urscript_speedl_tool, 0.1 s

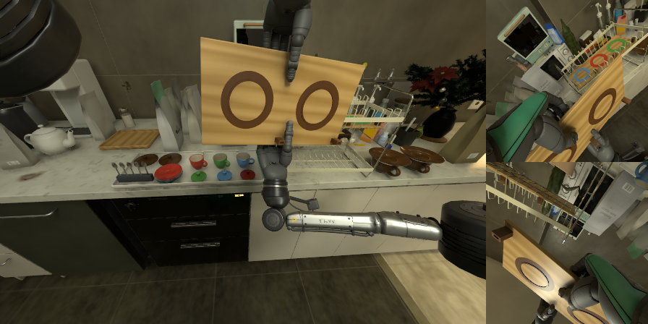R 105 155 365, 15 -98 15, -13 13 98, 2, tips 16 36 124, 21 53 126, 5 52 124, -12 50 121, -27 49 109. L 94 49 378, -1 99 -14, -7 -14 -99, 30, tips 15 -24 125, 21 -69 125, 4 -69 125, -12 -70 122, -27 -72 109. Base. Head 0 30. Camera 470, 0 59 81, 100 0 0

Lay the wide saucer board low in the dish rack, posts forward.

speedl(in_tool([0.001, 0.005, -0.129, 0.00, 0.00, 0.00]), a=5) # right
rq_move(255) # right
set_thumb([0.000, 0.000, 0.000]) # right
set_index([0.000, 0.000, 0.000]) # right
set_middle([0.000, 0.000, 0.000]) # right
set_ring([0.000, 0.000, 0.000]) # right
set_little([0.000, 0.000, 0.000]) # right
speedl(in_tool([0.000, -0.006, -0.156, 0.00, 0.00, 0.00]), a=5) # left
rq_move(175) # left
set_thumb([0.000, 0.000, 0.000]) # left
set_index([0.000, 0.000, 0.000]) # left
set_middle([0.000, 0.000, 0.000]) # left
set_ring([0.000, 0.000, 0.000]) # left
set_little([0.000, 0.000, 0.000]) # left
set_base([0.000, 0.000, 0.00])
set_head([0.00, 0.00])
